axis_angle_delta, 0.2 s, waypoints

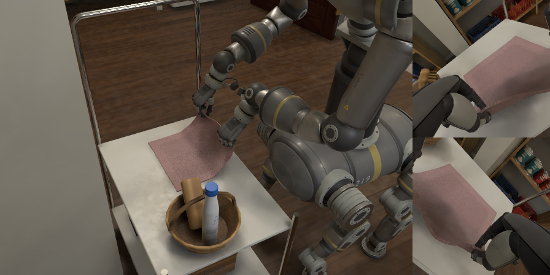R 380 -318 537, -16 -5 -99, 99 0 -16, 0, tips 13 32 103, 14 46 104, 6 38 53, -9 36 47, -18 35 43. L 384 -149 537, -16 -12 -98, -99 0 16, 0, tips 13 -33 103, 14 -47 104, 5 -38 53, -9 -36 47, -18 -35 43. Camera 902 669 1366, -36 -68 -64, -89 46 2

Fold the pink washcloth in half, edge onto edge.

right position: -0.3 0.0 0.4; rotation: -0.06 0.97 -0.23 0.4; gripper: 0.0; thumb: 0.0 0.9 -0.3; index: 0.1 -0.8 -0.3; middle: 0.0 0.0 0.0; ring: 0.0 0.0 0.0; little: 0.0 0.0 0.0
left position: -0.4 0.1 0.3; rotation: 0.31 0.91 -0.26 0.2; gripper: 0.0; thumb: 0.1 -0.8 -0.3; index: 0.1 0.8 -0.3; middle: 0.0 0.0 0.0; ring: 0.0 0.0 0.0; little: 0.1 0.1 0.1
